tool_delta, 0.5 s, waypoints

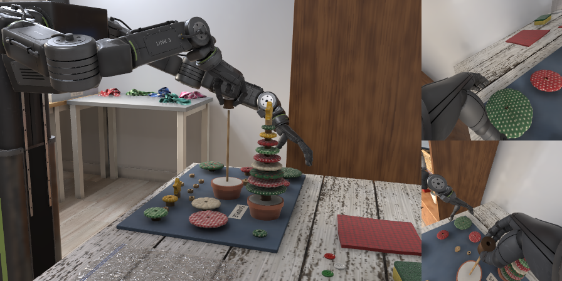R 48 144 1115, -1 94 34, 100 0 4, 21, tips 13 22 105, 21 56 106, 5 54 105, -9 36 47, -18 35 43. L 242 353 1299, -16 94 -31, -88 0 47, 81, tips 13 20 98, 18 -99 98, 3 -99 99, -11 -100 96, -24 -97 79. Base. Camera 409, 0 22 98, 100 -1 0

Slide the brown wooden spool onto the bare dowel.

R495501511500500500485t501509498i499495499m500496499r500500500l500500500 L500500500t500500499i500500500m500500500r500500501l500500500 B500500500
